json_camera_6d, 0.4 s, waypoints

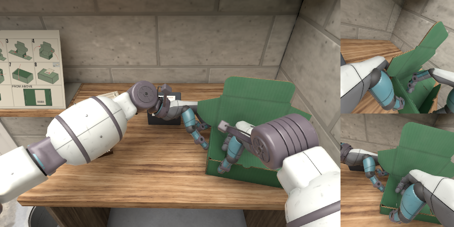R 160 122 626, -30 67 68, 40 -56 73, 61, tips 21 15 153, 30 94 154, 6 98 154. L 129 72 687, 61 79 -5, -59 41 -70, 43, tips 19 -15 153, 21 -102 154, 9 -55 84. Base. Camera 1379, -1 -76 -65
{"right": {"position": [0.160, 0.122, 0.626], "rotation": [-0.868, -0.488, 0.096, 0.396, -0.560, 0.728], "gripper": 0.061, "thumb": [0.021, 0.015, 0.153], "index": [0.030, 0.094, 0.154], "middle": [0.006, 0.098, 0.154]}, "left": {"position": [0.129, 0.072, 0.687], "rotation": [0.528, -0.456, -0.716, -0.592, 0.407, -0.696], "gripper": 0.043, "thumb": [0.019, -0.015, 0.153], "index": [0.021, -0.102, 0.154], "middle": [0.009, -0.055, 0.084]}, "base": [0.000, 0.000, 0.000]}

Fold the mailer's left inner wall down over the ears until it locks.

{"right": {"position": [0.154, 0.125, 0.633], "rotation": [-0.906, -0.423, 0.014, 0.205, -0.409, 0.889], "gripper": 0.062, "thumb": [0.021, 0.016, 0.153], "index": [0.030, 0.099, 0.154], "middle": [0.006, 0.100, 0.154]}, "left": {"position": [0.130, 0.073, 0.686], "rotation": [0.531, -0.459, -0.712, -0.585, 0.410, -0.700], "gripper": 0.041, "thumb": [0.022, -0.016, 0.153], "index": [0.022, -0.100, 0.154], "middle": [0.009, -0.055, 0.081]}, "base": [0.000, 0.000, 0.000]}
